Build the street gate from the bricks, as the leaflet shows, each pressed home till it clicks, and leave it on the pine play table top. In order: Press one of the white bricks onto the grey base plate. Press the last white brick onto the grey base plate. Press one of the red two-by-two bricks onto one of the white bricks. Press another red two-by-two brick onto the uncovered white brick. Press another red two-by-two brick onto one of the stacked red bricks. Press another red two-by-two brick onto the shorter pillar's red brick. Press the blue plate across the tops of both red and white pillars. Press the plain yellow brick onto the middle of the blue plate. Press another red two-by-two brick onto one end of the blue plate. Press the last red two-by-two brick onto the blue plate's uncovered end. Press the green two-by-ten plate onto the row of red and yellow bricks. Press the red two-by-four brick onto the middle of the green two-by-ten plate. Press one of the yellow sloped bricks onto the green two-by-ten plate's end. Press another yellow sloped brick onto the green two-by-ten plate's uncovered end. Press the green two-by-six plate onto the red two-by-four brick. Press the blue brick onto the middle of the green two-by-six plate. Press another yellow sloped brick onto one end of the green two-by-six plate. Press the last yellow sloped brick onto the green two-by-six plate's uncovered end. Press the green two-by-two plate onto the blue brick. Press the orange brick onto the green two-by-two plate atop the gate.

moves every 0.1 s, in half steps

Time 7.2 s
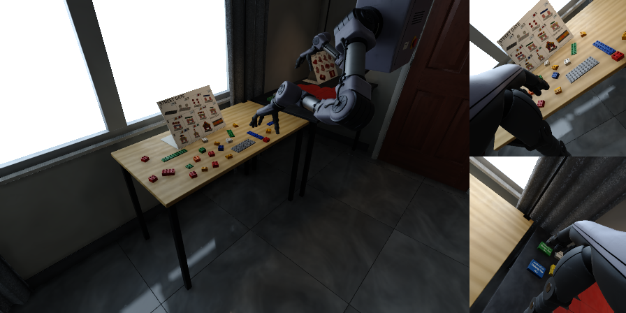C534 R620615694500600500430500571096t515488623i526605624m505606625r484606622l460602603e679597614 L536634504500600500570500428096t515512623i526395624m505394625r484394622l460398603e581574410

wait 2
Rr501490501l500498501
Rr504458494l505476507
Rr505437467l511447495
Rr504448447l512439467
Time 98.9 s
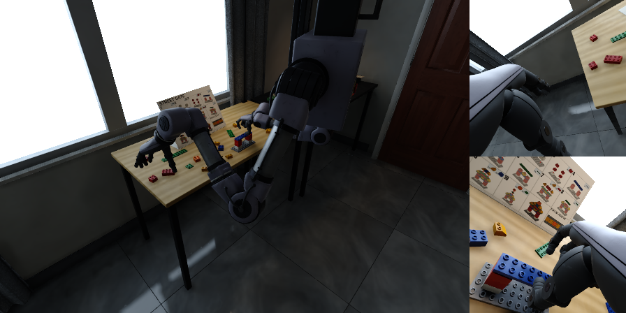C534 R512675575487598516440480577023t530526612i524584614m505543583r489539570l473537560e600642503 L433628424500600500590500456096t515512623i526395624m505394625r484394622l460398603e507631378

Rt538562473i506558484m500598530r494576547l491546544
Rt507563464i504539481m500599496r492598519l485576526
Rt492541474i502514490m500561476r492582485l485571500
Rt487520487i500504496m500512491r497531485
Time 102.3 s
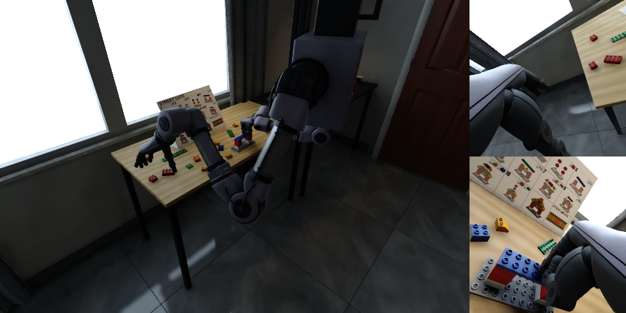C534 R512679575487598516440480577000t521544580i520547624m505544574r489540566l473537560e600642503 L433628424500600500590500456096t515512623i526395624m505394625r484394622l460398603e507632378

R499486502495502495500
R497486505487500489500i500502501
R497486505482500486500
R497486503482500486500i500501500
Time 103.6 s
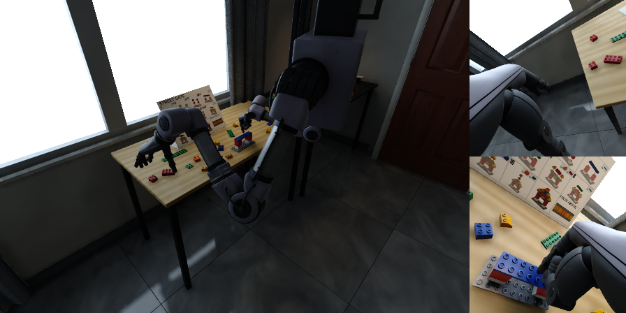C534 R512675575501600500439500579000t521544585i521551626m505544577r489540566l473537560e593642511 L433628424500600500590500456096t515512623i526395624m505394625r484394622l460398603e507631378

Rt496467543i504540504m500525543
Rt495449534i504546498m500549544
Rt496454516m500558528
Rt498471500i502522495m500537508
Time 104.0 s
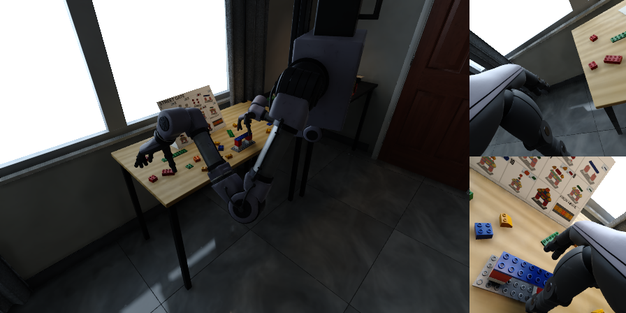C534 R512675575501600500439500579085t515495625i525596627m505595626r489540566l473537560e593642511 L433628424500600500590500456096t515512623i526395624m505394625r484394622l460398603e507631378

Rt499488498m500520501
Rm500507500
R500500502t500503501i500502499m500498500
R509502510500506500500t500507501i500497500m500491500
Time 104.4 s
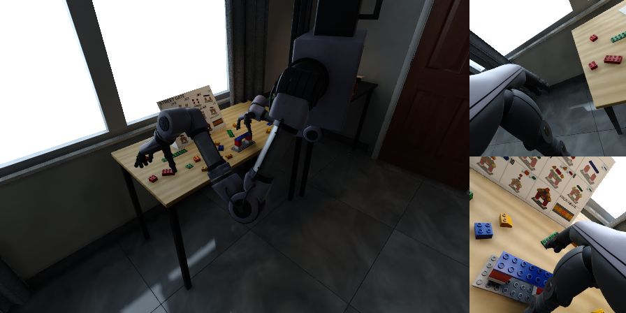C534 R512675575500600500439500579096t515490624i525601626m505603625r489540566l473537560e593642512 L433628423500600500590500456096t515512623i526395624m505394625r484394622l460398603e507631378

R522504521500514500500t500510501i499494500m500489500
R543508541500526500500t500511500i499494499m500489500
R562510559500538500500t500511500i500495499m500489500
R578514573500550500500t500511500i500494499m500489500
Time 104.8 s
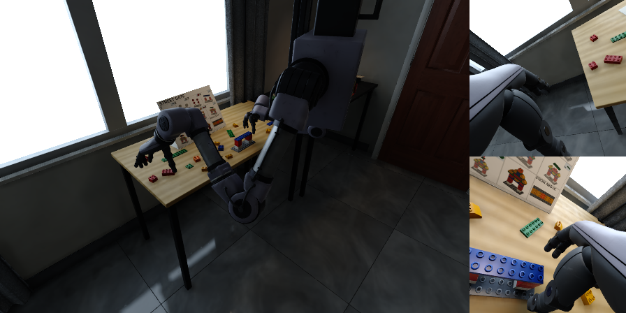C534 R523677585500600499459501591072t515504624i525593626m505589625r489540566l473537560e600641519 L433628424500600500590500456096t515512623i526395624m505394625r484394622l460398603e507631377

R583516578502554500500t500506500i499493500m500495500
R584520582502556500500t500505500i499491500m500495500
R584522582500554500500t500504500i500496500
R582522579500552500500t500503500i500497500
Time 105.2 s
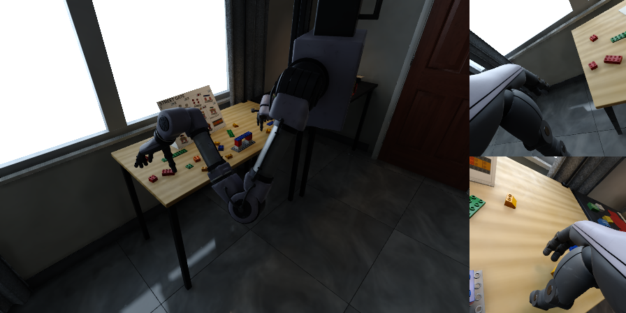C534 R541681603500600499498501600058t515510624i524584626m505583626r489540566l473537560e610635533 L433628424500600500590500456096t515512623i526395624m505394625r484394622l460398603e507631377

R575524570502548500500t500507500i500498500m500496500l500500499
R562526557502540500500t500499500i500501500m500499500
R549526546501532498500t500499500i500499500m500501500
R530524530500520498500m500502500
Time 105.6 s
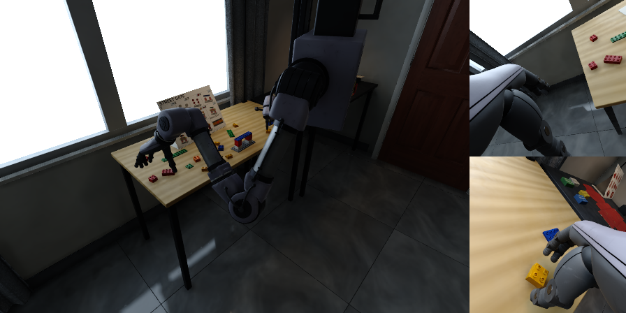C534 R553687615500600500526500597056t515511624i524584626m505582626r489540566l473537559e613630541 L433628424500600500590500456096t515512623i526395624m505394625r484394622l460398603e507631377

R517522516500512500500
R508514506
hold
hold
hold
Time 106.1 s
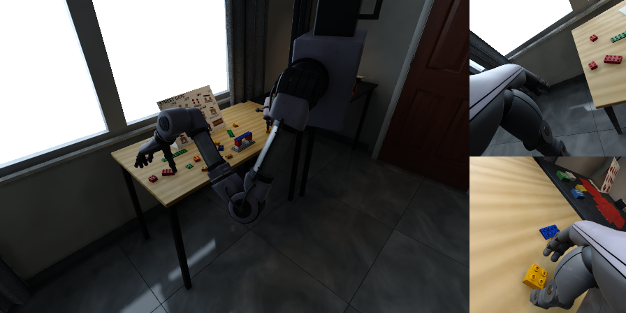C534 R554689616500600500529500596057t515511624i524583626m505583626r489540566l473537559e612630542 L433628424500600500590500456096t515512623i526395624m505394625r484394622l460398603e507631378

R500516498t500503500i500498500m500497500
R500528498t500505500i500496500m500495500
R498530499i500496500
R500524500t500505499m500497499
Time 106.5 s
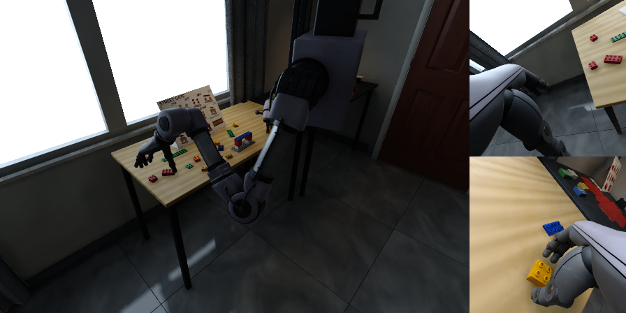C534 R554694616500600500529500596049t515515624i523580626m505578626r489540566l473537559e610632540 L433628423500600500590500456096t515512623i526395624m505394625r484394622l460398603e507631378

R500514502t501520497i499491499m500491498r500500498l500501499
R500504500t500501500i500497500m500497500r500499500l500500501
Rt500501501i500495500m500495501r500500501l500500501
Rt499498501i500495500m500495501r500500501
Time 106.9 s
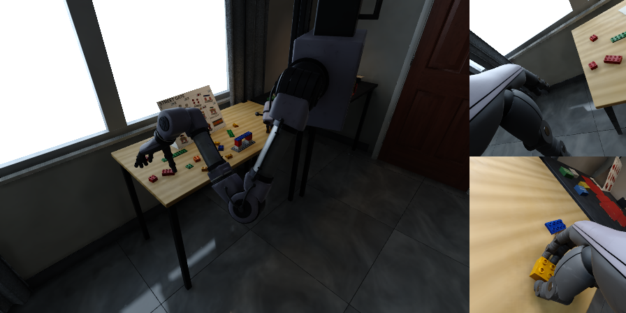C534 R554695616500600500529500596037t515522624i523574626m505573625r489540566l473537560e609632539 L433628424500600500590500456096t515512623i526395624m505394625r484394622l460398603e507631378

Rt500506500i499491500m500491500
Rt500510500i499489500m500489500
Ri499489500m500489500
Rt501516496i499493498m500494497r500500499l500500499
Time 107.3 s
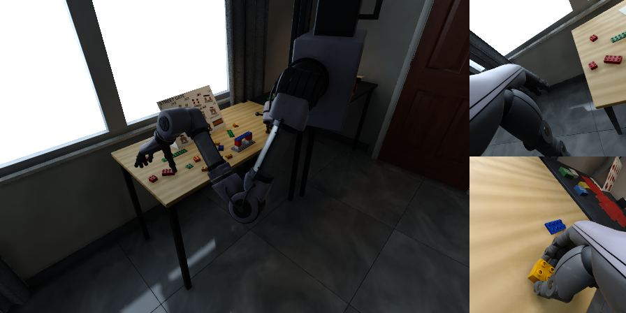C534 R554695616500600500529500596028t515523625i522566627m505565627r489540566l473537560e609632539 L433628424500600500590500456096t515512623i526395624m505394625r484394622l460398603e507631378

Rt503534487i499486494m500487492r500500497l500500497
Rt506547477i498480491m500482489
Rt506543478m500480489r500500497
R500496502t506544478i498474490m500476488r500500497l500500498
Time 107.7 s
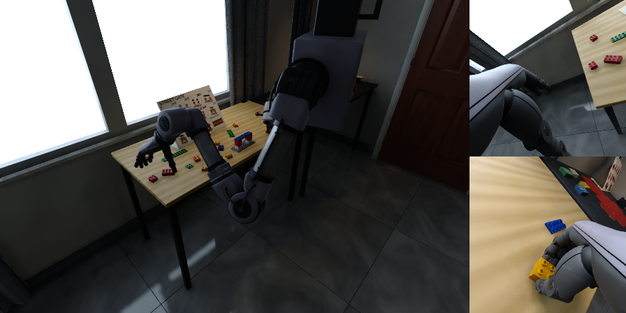C534 R554695616500600500529500596025t514527624i522567626m505567625r489540563l473537557e609632539 L433628423500600500590500456096t515512623i526395624m505394625r484394622l460398603e507631378

R498482500500498500500m500475488l500500498
R495466495500496500500t507543479r500500497l500500498
R476446479500484500500m500476489r500500497l500500498
R457434459500468500500
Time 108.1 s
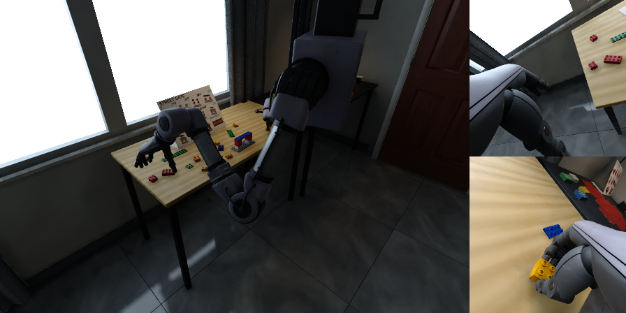C534 R552688614500600500524500597025t514527624i522567625m505566625r489540559l473537555e612631540 L433628424500600500590500456096t515512623i526395624m505394625r484394622l460398603e507631378

R438436441500454500500i498475491r500501497l500501498
R429448431500448500500
R422456427500444500500
R419462425498444500500r500501499l500501498
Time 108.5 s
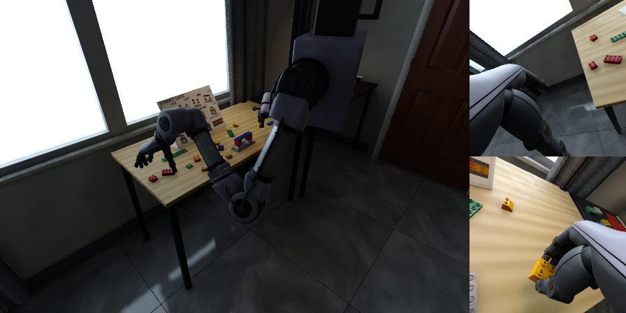C534 R538676600500600501487499599025t514526624i522567626m505566625r488541557l473538553e612634534 L433628423500600500590500456096t515512623i526395624m505394625r484394622l460398603e507631378

R419468425498444500500
R419474425498442500500
R425482430498444500500
R431488437500450502500
